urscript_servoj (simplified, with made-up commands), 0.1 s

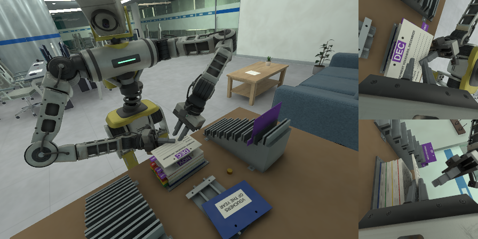R joints 31 38 -100 112 -81 -47 -155, 331 29 101, 70 72 0, 0 0 100, 4. L joints 95 32 -112 101 -59 57 -26, 371 37 157, -29 -40 -87, -93 -10 36, 21. Torso joints 465. Base. Camera 795 -216 544, -71 45 -54, 59 80 -11
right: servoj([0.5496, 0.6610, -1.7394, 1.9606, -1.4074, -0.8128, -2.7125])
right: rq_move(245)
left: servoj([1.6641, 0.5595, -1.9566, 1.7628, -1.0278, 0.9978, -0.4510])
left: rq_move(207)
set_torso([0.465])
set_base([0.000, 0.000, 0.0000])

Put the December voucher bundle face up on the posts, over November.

right: servoj([0.5604, 0.6586, -1.7329, 1.9437, -1.3887, -0.7885, -2.6898])
right: rq_move(255)
left: servoj([1.7165, 0.5773, -1.9411, 1.6939, -1.0160, 1.1094, -0.5129])
set_base([0.000, 0.000, -0.0001])
